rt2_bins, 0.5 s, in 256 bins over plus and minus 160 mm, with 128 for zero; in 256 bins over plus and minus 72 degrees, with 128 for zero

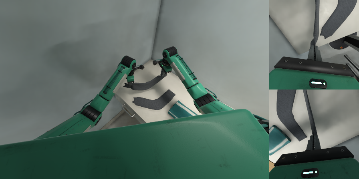R 624 -316 975, -1 0 -100, 98 21 -1, 3. L 574 -44 976, -1 -1 -100, -100 -3 1, 3. Base. Camera 124 -12 1610, 52 -8 -85, -14 -99 0

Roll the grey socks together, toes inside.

0 126 128 129 128 128 128 243 126 128 129 128 128 128 243 128 128 128
